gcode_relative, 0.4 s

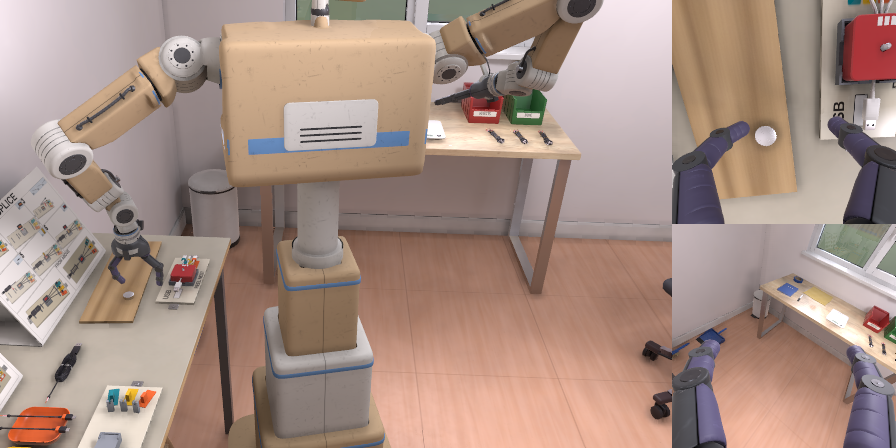R 269 -442 469, 88 23 -41, 34 -92 21, 126, tips 0 -74 146, 0 74 147. L 131 444 49, 17 -4 -98, -24 -97 0, 80, tips 0 53 146, 0 -43 145. Base. Camera -1309 255 1001, 85 -19 -49, -21 -98 3

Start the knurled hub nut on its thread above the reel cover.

T1 G91 G1 X0.5 Y0.1 Z-0.1
T2 G91 G1 X-9.0 Y22.5 Z-12.7 A1.5 B6.7 C0.0 S51.7
T2 M100 (thumb) 0.0 -10.5 -6.6
T2 M100 (index) 0.0 11.4 -9.6
